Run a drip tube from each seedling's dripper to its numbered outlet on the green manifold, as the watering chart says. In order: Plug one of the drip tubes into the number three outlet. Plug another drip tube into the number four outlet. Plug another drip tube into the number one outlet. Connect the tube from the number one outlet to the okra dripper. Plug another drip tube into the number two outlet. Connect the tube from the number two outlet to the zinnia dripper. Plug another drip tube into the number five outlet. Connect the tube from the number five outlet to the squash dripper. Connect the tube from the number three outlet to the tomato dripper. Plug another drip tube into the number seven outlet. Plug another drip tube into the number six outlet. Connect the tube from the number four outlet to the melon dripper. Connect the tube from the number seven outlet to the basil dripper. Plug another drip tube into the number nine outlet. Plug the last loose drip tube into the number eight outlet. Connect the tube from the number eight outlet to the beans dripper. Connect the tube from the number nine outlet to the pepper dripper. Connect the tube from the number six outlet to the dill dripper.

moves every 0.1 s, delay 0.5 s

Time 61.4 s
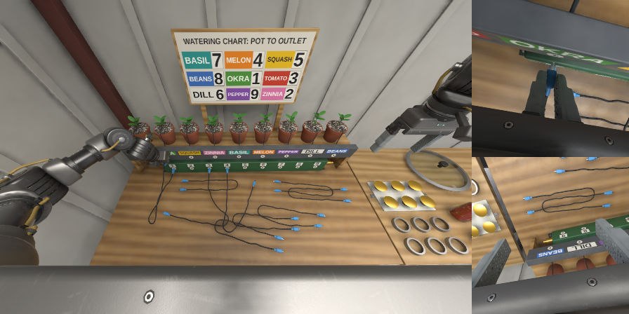C553 R616592323500600500400500500110e634499267 L410665366499592540600500502012e372595291 E500552

R500502505 L500500523
L500500523
hold
hold
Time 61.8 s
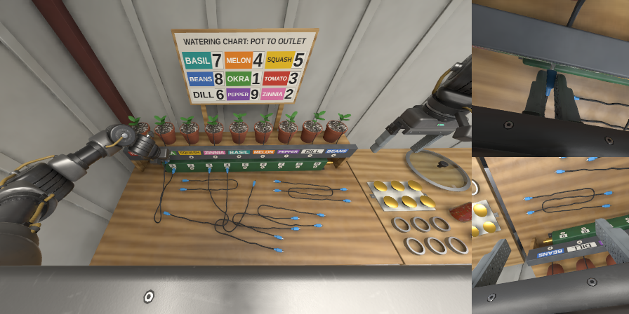C553 R616592324500600500400500500110e634499269 L410665370499592538600500501012e374595295 E500552

hold
L501500514
L501500509
L501500503
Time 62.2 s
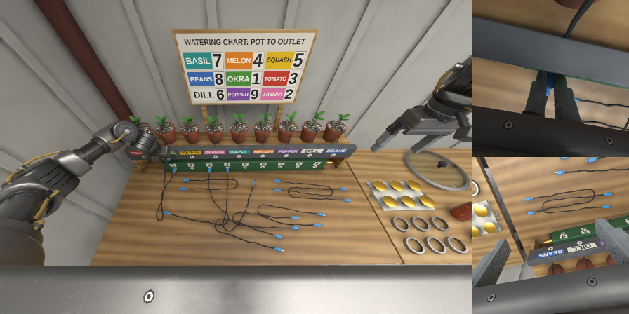C552 R616592324500600501400500500110e634499269 L410665373499593536600500501012e376594299 E500552

R499501504 L500500498
L501500498
hold
R500500499 L501499498
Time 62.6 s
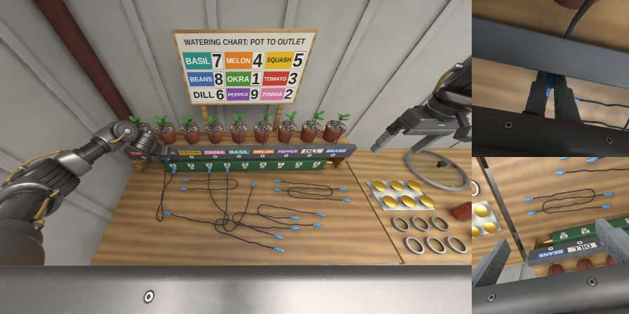C553 R617592324500600501400500500110e634499269 L410665372499593536600501501012e376594299 E500552

R500500500
L500499500500500500500 B500500500
hold
hold
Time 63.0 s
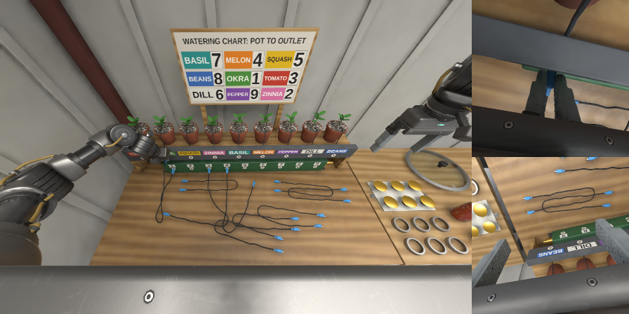C553 R616592323500600500400500500110e634499267 L410665369499592539600500502012e374595293 E500552

hold
L500500500500500500515
hold
hold
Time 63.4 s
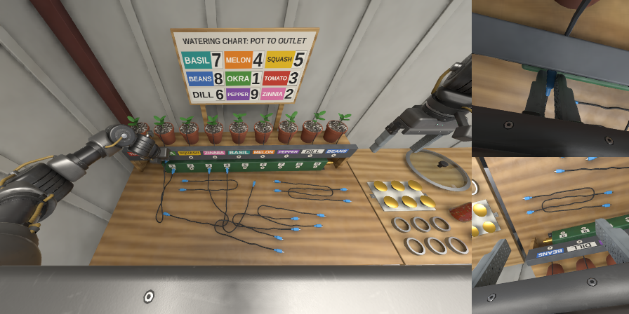C553 R616592323500600500400500500110e634499267 L410665370499592540600500502012e374595293 E500552

hold
L500500499
L500497493
L500493486
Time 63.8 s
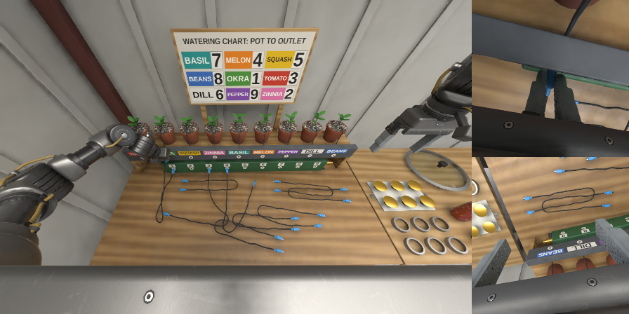C553 R616592323500600500400500500110e634499268 L410665370499592540600500502013e374595294 E500552

L501488478501499499500
L502486471501498499500
L504489469501492499500e489493492
L508496470501484498500e494490500
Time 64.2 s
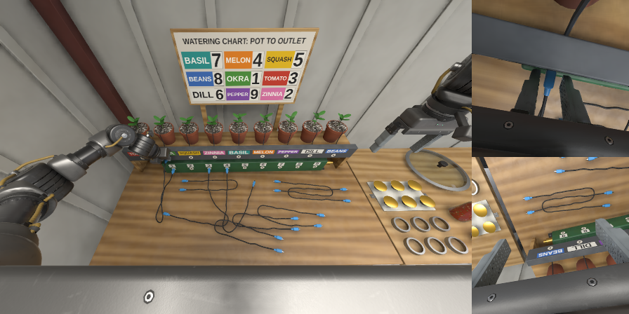C553 R616592323500600500400500500110e634499267 L410665369499592540600500502027e374595293 E500552

L513506475502475496500e504492510
L516516481503468495500e516495520
L519522484504464495500e527498529
L519523485505463496500e537497536
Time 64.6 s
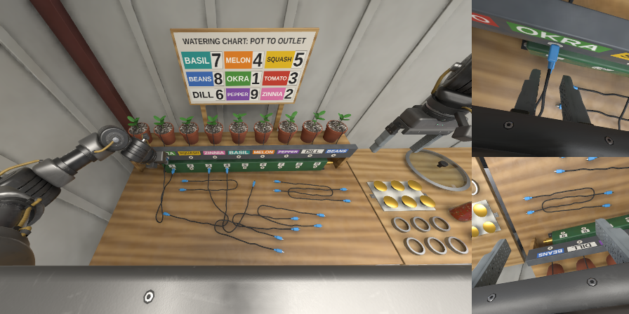C553 R616592323500600500400500500110e634499268 L410661361499591541600500503027e369593289 E500552

L518523485505463497500e546496540
L517521485505464498500e555487545
L516520486505465499500e561482544
L513518488505467500500e562485536
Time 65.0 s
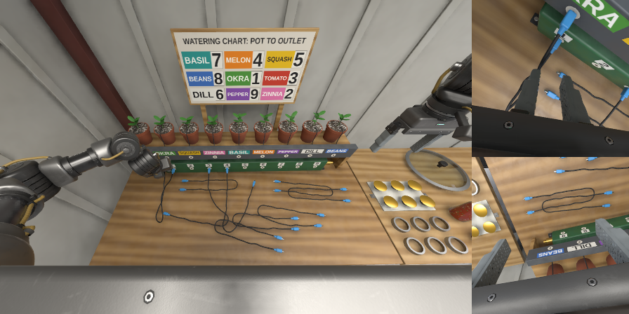C553 R616592323500600500400500500110e634499268 L416664350487590542590493543027e370590292 E500552

L510516494504474500500e551492524
R500500500 L507514503503483500500e536496514
L503514513501491500500e524495509
L500514522500496500500e516498505
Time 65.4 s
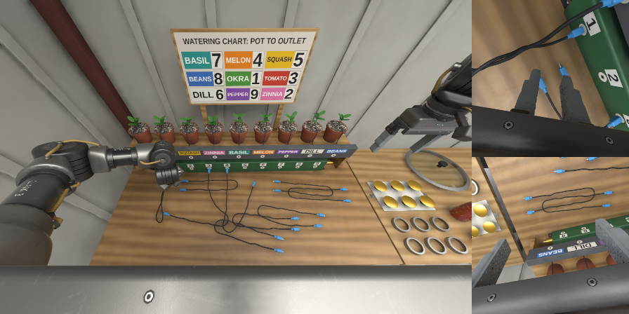C553 R616592323500600500400500500110e634499268 L423673344472588538561485578027e388588309 E500552

L499514526
L500513526
L501510522e504509498
L501507515
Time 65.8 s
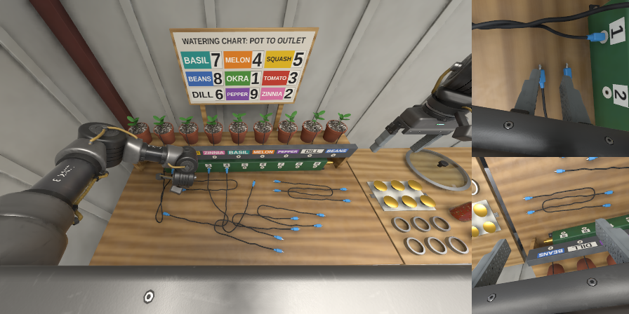C553 R616592323500600500400500500110e633499268 L427679342459586531528480594027e408583320 E500552

L499504508
L500501503
hold
hold
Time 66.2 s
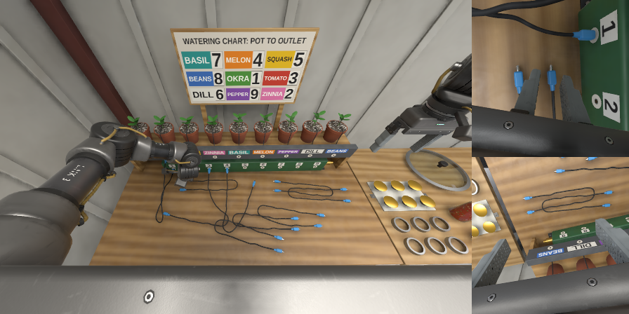C553 R616592323500600500400500500110e634499268 L428686352457585529525480595027e414584321 E500552

L500501500
L500505500
L500509500
L500514500501501500500
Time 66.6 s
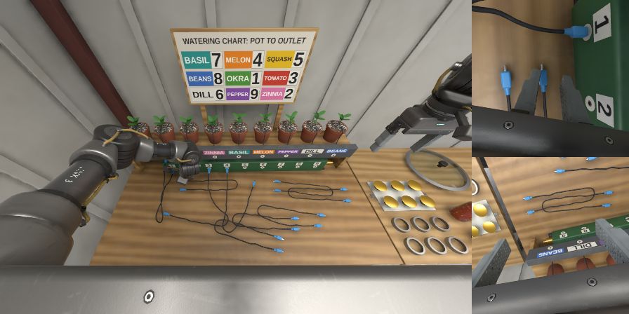C553 R616592323500600500400500500110e634499268 L428687356458586530525480595027e415586321 E500552

L500517501
L500516500
L500512500
L500506500
hold
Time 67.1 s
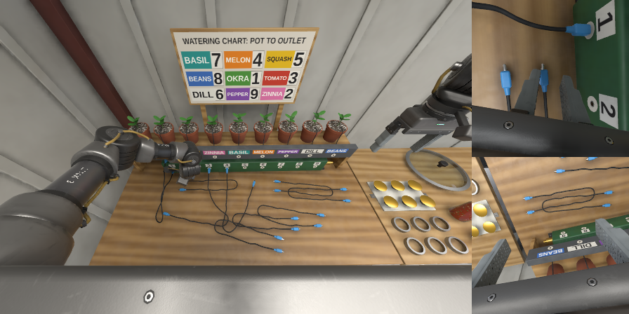C553 R616592323500600500400500500110e634499268 L428689356458586530525480595027e416587320 E500552

hold
L500500500500500500473
hold
hold
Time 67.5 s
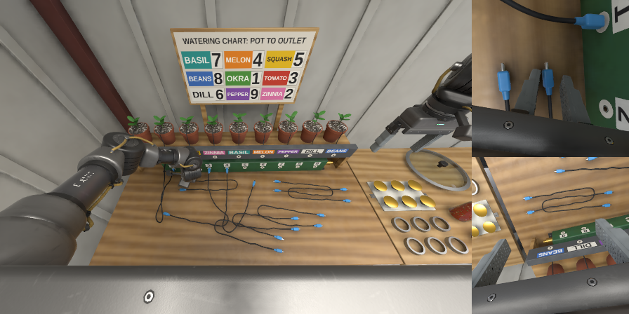C553 R616592323500600500400500500110e634499268 L428696357458585531526479594027e418592319 E500552

hold
hold
hold
L500494500499500499500
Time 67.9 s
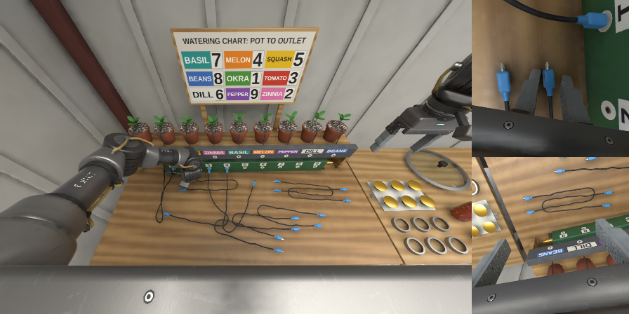C553 R616592323500600500400500500110e634499268 L428696357458585531526479594027e418592319 E500552

L500486500499500498500
L500476500499501496500
L501470499499502495500
L502469500497506494500e478472503
L504473500496511494500
